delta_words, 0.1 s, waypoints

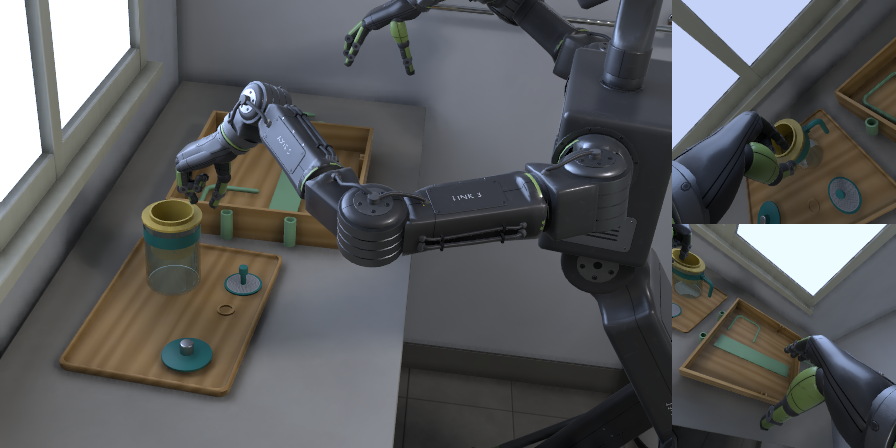R 124 684 1668, 0 100 0, -96 0 27, 96, tips 15 -12 123, 21 106 124, 4 106 125, -13 107 122, -28 104 102. L -170 812 1360, -2 100 0, 97 2 -26, 9, tips 15 -30 125, 15 -64 126, 6 -43 73, -10 -41 66, -21 -39 60. Camera 991, 3 53 85, 100 -6 0

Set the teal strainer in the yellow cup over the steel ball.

R near 1 tipaway 0 L right 57 down 37 tipaway 0 open 1t500500500i501500500m500500500r500500500l500500500
